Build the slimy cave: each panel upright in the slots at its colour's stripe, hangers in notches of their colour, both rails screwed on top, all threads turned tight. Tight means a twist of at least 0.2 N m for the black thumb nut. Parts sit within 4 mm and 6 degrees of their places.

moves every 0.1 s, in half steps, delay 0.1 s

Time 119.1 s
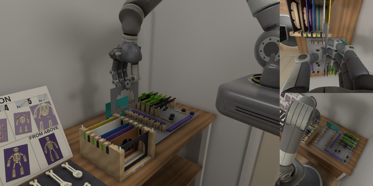C520 R489574466491599509424488564000t500488676i530509678m500509678r470508679e571443453

R513500399
R513500399
R511500398
R511502405e496492469
R511512424498500499500
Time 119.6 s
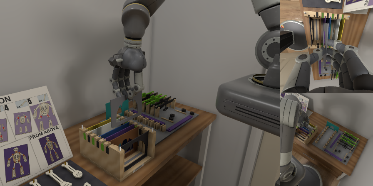C520 R493575436492599508425488565000t500488676i530509678m500509678r470508679e570438441

R507522449
R502528475
R501528492
R500518500
hold
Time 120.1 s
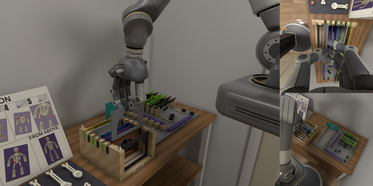C520 R494581431492599508425489565000t500488676i530509678m500509678r470508679e566440441

R502500501
hold
hold
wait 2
R505502497503500503500
R513504494506498506500
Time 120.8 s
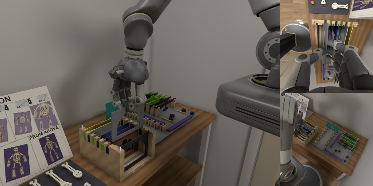C520 R494581431491599508425488565000t500488676i530509678m500509678r470508679e566440440

R511508493506498506500
R506512496
R500514500
R498512499
R500506500
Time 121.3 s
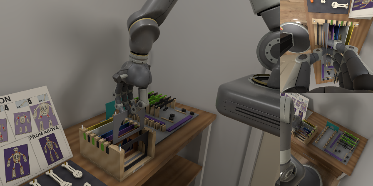C520 R495584430488599511425484564000t500488676i530509678m500509678r470508678e565439437

R502502501
hold
hold
R500518500
R500538500
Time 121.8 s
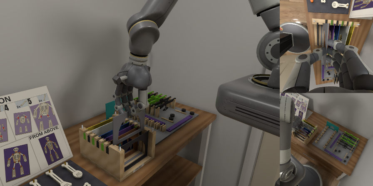C520 R495585430488599511425484564000t500488676i530509678m500509678r470508678e563440438

R498560499
R500576500
R502574501
R502562501e452532499
R500542500
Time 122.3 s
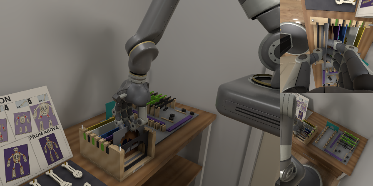C520 R495602430489599511425484564000t500488676i530509678m500509678r470508678e549449438

R500526500
R502512501
R500504500
hold
hold
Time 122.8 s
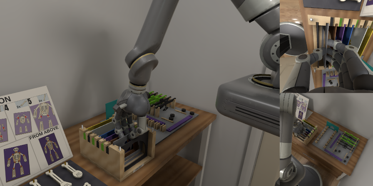C520 R495608430488599511425484564000t500488676i530509678m500509678r470508678e546451438

Rt500511495i500495498m500496498r500494497
Rt500504498i500498499m500498499r500498499
Rt500499500i500501500m500501500r500501500
Rt500498500i500502500m500502500r500502500
Rt500497500i500503500m500503500r500503500
Rt500496500i500504500m500504500r500504500
hold
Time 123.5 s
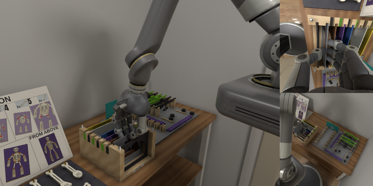C520 R495608430488599511425484564003t500485676i530512678m500511678r470511679e546451438

Rt500496500
Rt500496500
hold
Rt500495501
hold
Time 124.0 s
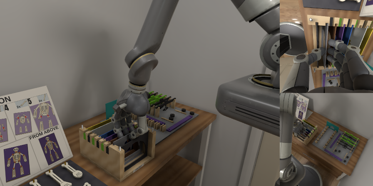C520 R495608430488599511425484564007t500484674i530514678m500514678r470513679e546451438

Rt500495502
R503498499t500494502
hold
Rt500494502
hold
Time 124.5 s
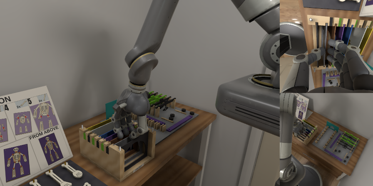C520 R495607430488599511425484564008t500483675i530514678m500514678r470513679e546451438

hold
R502478501
R500458506t500494503
R495454532t500499501i500501500m500501500r500502500
R488464561t500503500
R481482588498500499500t500505499
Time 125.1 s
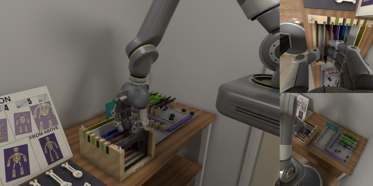C520 R495599435488599511425483564013t500478677i530514678m500514678r470514679e554447442

R479494607
R476500614499500497500
R478500615499500497500
R478500615e519532570
R478500615
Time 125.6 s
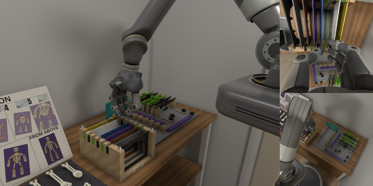C520 R489598464490599510425486564009t500482676i530515678m500515678r470515679e559454461

R478500615500500500500
R477500612
R477500612500500500500
R477498612
R477498612500500500500
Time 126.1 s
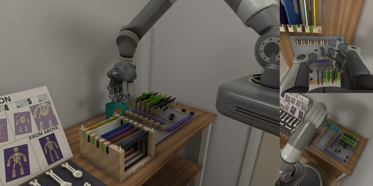C520 R482598495490599509425487564009t500483676i530515678m500515678r470515679e561465475

R477502611e501554547
R481510593500498500500
R488518574
R491526539
R496528513
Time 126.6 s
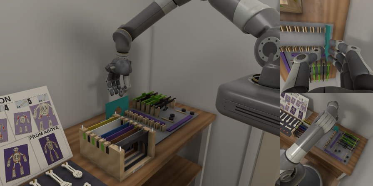C520 R477600520491599507424488564009t500483676i530515678m500515678r470515679e560478485

R499520502
hold
hold
hold
hold
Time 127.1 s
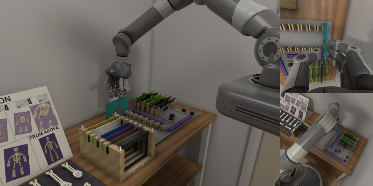C520 R477604521491599508424488564009t500483676i530515678m500515678r470515679e559479485

R496506501
R493516502500502500500
R496524501
R498526499
R500524500500500500500
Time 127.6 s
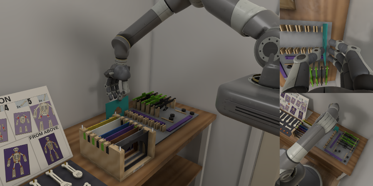C520 R476608521491599508425488564009t500483676i530515678m500515678r470515679e557483486

R499520502
hold
R500502500
hold
hold
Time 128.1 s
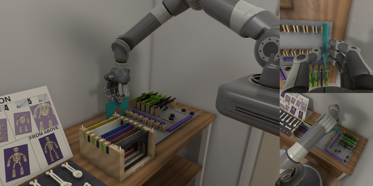C520 R476611521491599508424488564009t500483676i530515678m500515678r470515679e557484486

Rt500505500i500495500m500496500r500494500
Rt500506500m500495500
R500502500t500506500i500494500m500495500r500493500
Rt500506500i500494500m500495500r500495499
R500500500t500504498i500498499m500499499r500497498
Rt500509496i500496498m500497498r500495497
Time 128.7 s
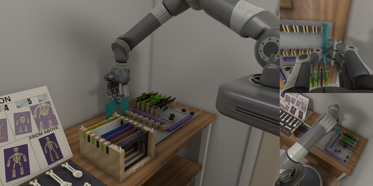C520 R476611521491599508424488564000t500487677i530510679m500510679r470510679e557484486

Rt500514492i500494496m500494496r500492496
Rt500514493m500493497
R500500500i500493497r500491497
Rt500514494m500493498
hold
hold
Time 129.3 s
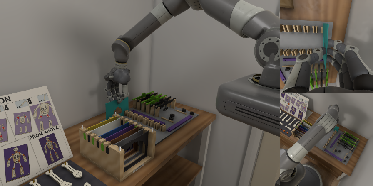C520 R476611521491599508424488564000t500488676i530510678m500510678r470510678e557484486

R500478500
R500452500
R500424500
R500406500e524454485
R500400500e527454484
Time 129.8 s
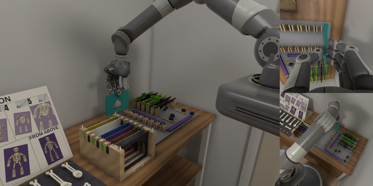C520 R476596521490599508424487564000t500488676i530510678m500510678r470509678e560476484

R503402499
R501408492
R499422478
R498452451
R497480423
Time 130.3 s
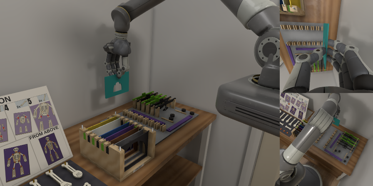C520 R476574516490599508424487564000t500488676i530510678m500510678r470509678e565464477

R497496404
R497498398499502497500
R499500398e496472469
R499500398
R496500399
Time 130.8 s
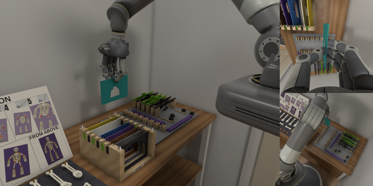C520 R475574486492599508425488565000t500488676i530510678m500510678r470509678e564454467

R497500396
R497500396498500499500
R497500398
R496500399
R497500404
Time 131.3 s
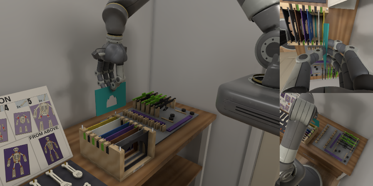C520 R474574458492599508425489565000t500488676i530510678m500510678r470509678e561449455

R498510423498500499500
R500522449e484508492
R499530477e484514503
R500528494e485514508
R501518498
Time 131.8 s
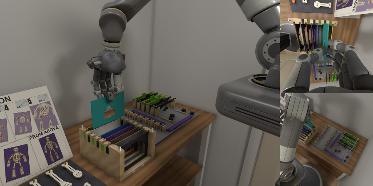C520 R474580448492599507425489566000t500488676i530510678m500510678r470509678e557450452

hold
hold
hold
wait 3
R508502496505500504500
R513506494508500507500
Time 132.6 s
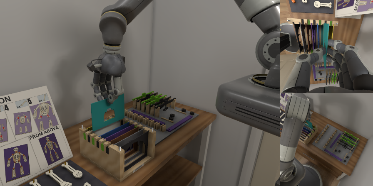C520 R474581448492599507425489565000t500488676i530510678m500510678r470509678e557450452

R511508493
R505512497503500503500
R500514500
R500512500
R500506500
